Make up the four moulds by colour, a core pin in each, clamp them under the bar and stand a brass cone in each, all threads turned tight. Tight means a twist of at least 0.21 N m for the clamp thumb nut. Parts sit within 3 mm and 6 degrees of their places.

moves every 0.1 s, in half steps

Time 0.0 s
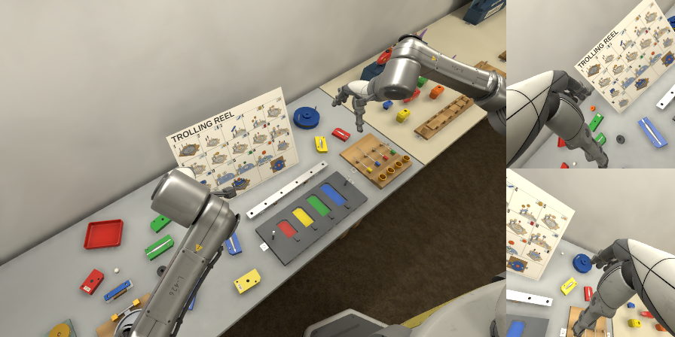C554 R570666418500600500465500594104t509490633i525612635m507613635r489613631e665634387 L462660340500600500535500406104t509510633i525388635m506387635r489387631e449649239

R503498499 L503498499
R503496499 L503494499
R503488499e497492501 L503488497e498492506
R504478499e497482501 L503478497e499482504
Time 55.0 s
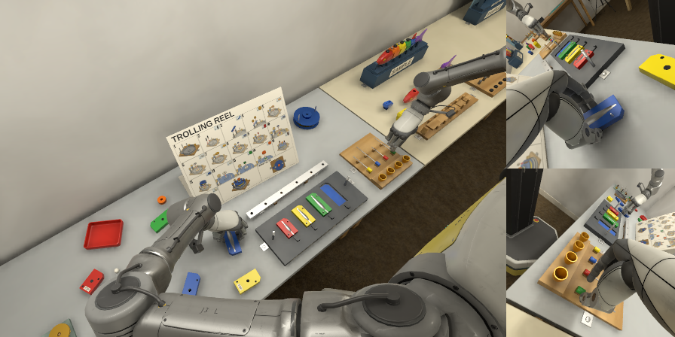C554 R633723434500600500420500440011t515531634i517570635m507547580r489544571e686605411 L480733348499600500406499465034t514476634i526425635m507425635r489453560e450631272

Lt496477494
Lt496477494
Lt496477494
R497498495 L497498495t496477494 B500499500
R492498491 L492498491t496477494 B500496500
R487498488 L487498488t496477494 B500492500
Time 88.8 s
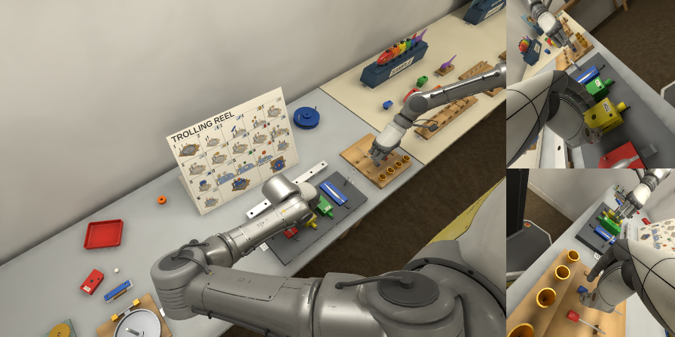C554 R615726420500600500420500440011t515531634i517570636m507547580r489543571e693617414 L540725368500600499420500440034t514475634i526425635m507425635r489453560e466648289

R499528497i500495500 L499510497t499474492
R501516498t501505500i501494500 L501506498t499474492
Rt501504500i501494500 Lt499474493m499513496
Rt501504500i501494500 Lt499474493
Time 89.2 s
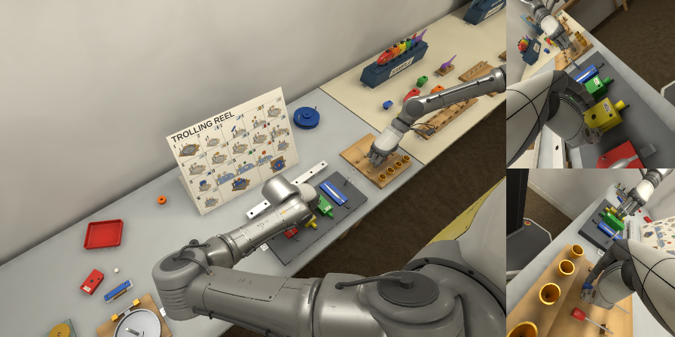C554 R615730420500600500420500440002t516537634i517564636m507547580r489543571e692620414 L540726368500600500420500440034t514475634i526425635m507425635r489453560e466649289

Rt500504499i500495499 Lt499474493
Rt501514495i502486494m500500497r500500498 Lt499474492
Rt502523490i504477489r500500497 Lt499474492
Rt503526489i505475488m500500496r500500497 Lt499474492
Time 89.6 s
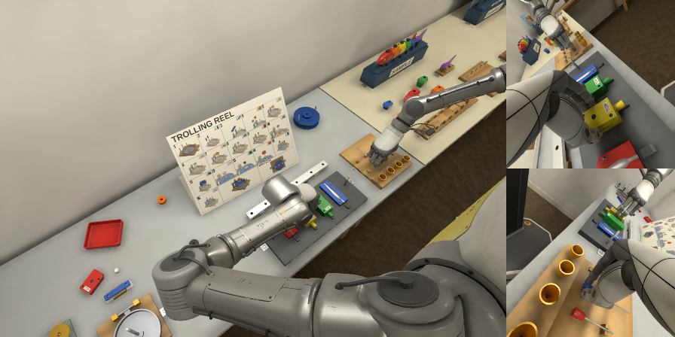C554 R615730420500600500420500440000t517538634i518561635m507547578r489543569e692620414 L540726368500600500420500440034t514475634i526425635m507425635r489453560e466649289

Rt502526489m500500497r500500497 Lt499474493
Rt502525490m500500497r500500497 Lt499474493
Rt503526490m500500497r500500497 L499504497t499474492
Rt503526490m500500497r500500497 Lt499474492
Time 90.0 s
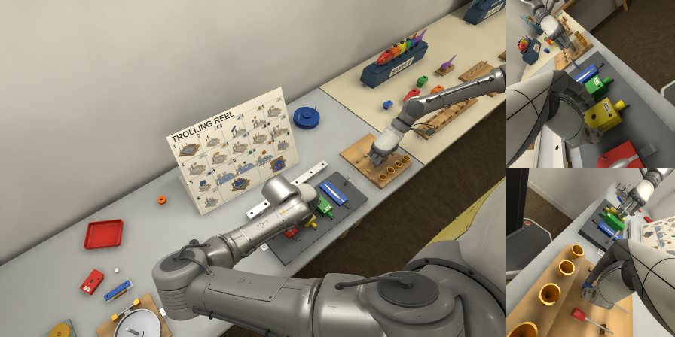C554 R615730420500600500420500440000t517539634i517561635m507547575r489544566e692620414 L540726368500600500420500440034t514475634i526425635m507425635r489453560e466649289

Rt503526490m500500497r500501497 L499506496t499474493
Rt503526489m500500497r500501497 Lt499474493
Rt503526489m500500497 L499506497t499474493
Rt503526489m500500497r500501498 Lt499474493
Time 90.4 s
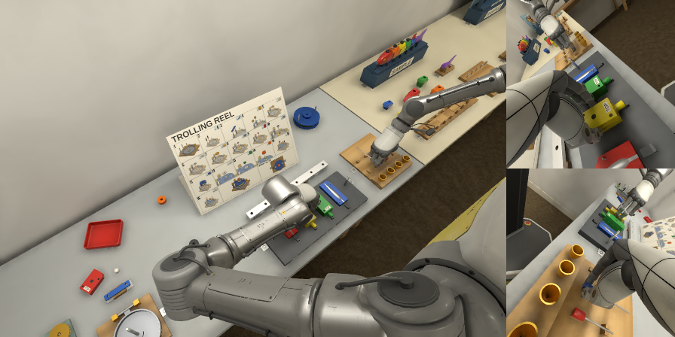C554 R615730420500600500420500440000t517539634i517561635m507548571r489545562e692620414 L540726368500600500420500440034t514475634i526425635m507425635r489453560e466649289

Rt503525489m500501497 Lt499474493
Rt502525489r499502499 Lt499474493
Rt502525489i505475488 Lt499474493
Rt502525490 L499504497t499474493
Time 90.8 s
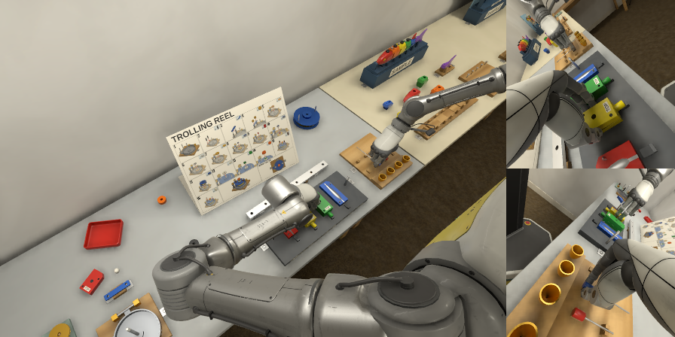C554 R615730420500600500420500440000t517539634i517561635m507549568r489546560e692620414 L540726368500600500420500440034t514475634i526425635m507425635r489453560e466649289

Rt502525490 L499502496t499480495i499509498m500510497
Rt502525490 L499500496t499493499i500503499m500503499
Rt502525490 Lt500501500i500499500m499500500
Rt502525490 L499500497m500499500
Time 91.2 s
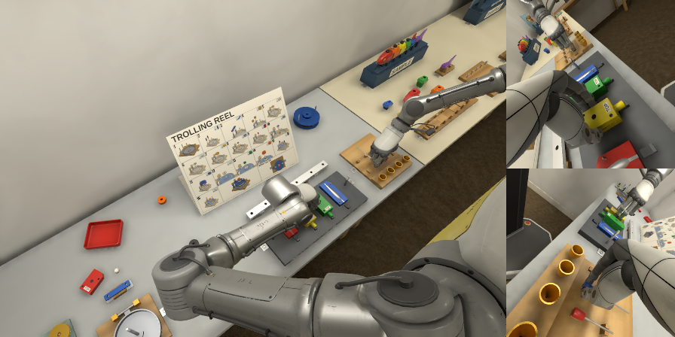C554 R615730420500600500420500440000t517539634i517561635m507549568r488547560e692620414 L540726368500600500420500440036t514476634i526424635m507424635r489453560e466649289

Rt502526490 Li500499500
Rt502526490 Lt500501500m500499500
Rt502526490 L501498496t500503500i500497500m500497500
Rt502526489 Lt499506500i500494500m500493500r500501503
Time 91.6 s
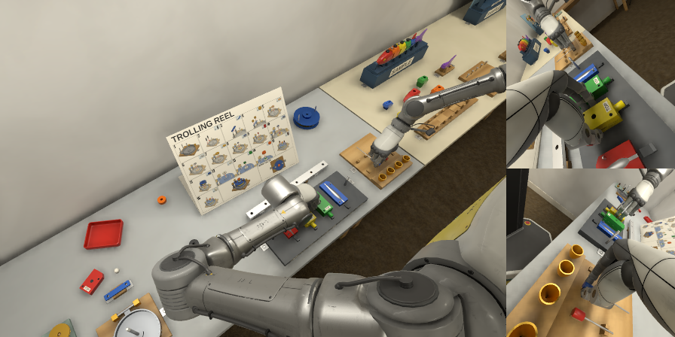C554 R615730420500600500420500440000t517539634i517561635m507549568r488547560e692620414 L539726368500600499420500440040t514478634i526422635m507422635r489453560e466649289

Rt502526489 L501498496t499504500m500494500r500503506
Rt502526489 L509498486m500497500r500503507
Rt502526489 L517500474r500502507
Rt502525489 L526500464500498500500
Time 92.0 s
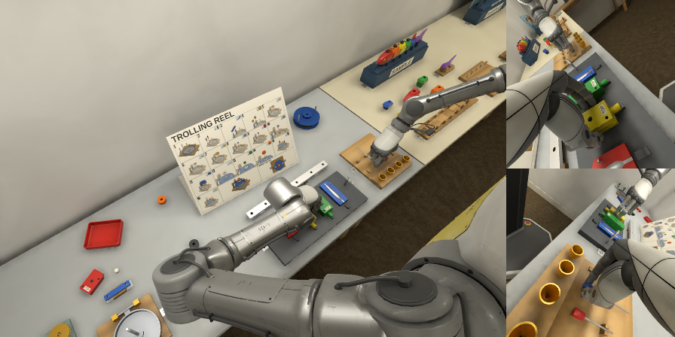C554 R615730420500600500420500440000t517539634i517561635m507549568r488547560e692620414 L541726365500600499420499440050t513482634i526416635m507416635r489457568e466650287

Rt502525489 L530500457r500500503
Rt502525489 L531502455
Rt502525490 L528504459
Rt502525490 L515506467
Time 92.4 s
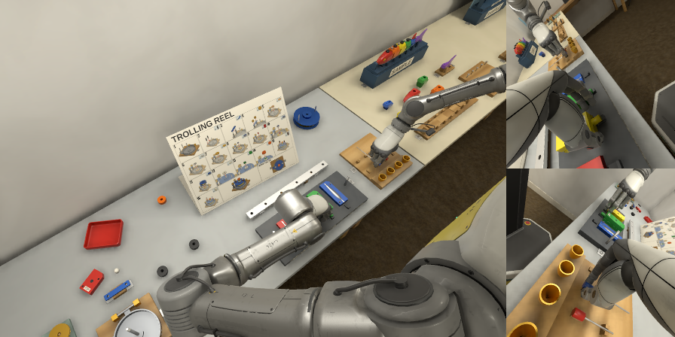C554 R615730420500600500420500440000t517539634i517561635m507549568r488547560e692620414 L548726357500600500421500439049t513482634i526416635m507417635r489457571e468656281

Rt502525490 L502508475
Rt502525490 L493508483
Rt502526490 L491506489
Rt502526490 L494504494
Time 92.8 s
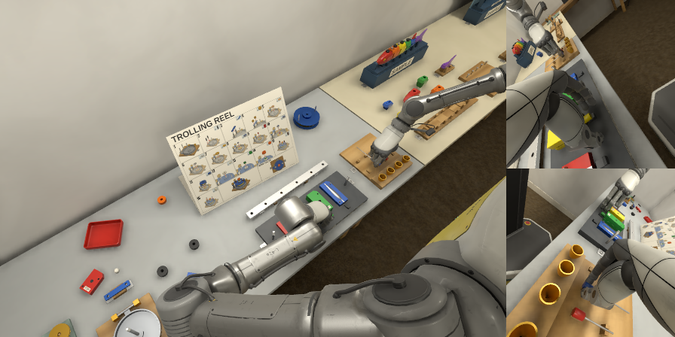C554 R615730420500600500420500440000t517539634i517561635m507549568r488547560e692620414 L547728353500600499421500439050t513482634i526416635m507416635r489457571e468657277

Rt502526490
Rt502526489
Rt502526489
Rt502526489 L499498497
Rt502526489 L496498494
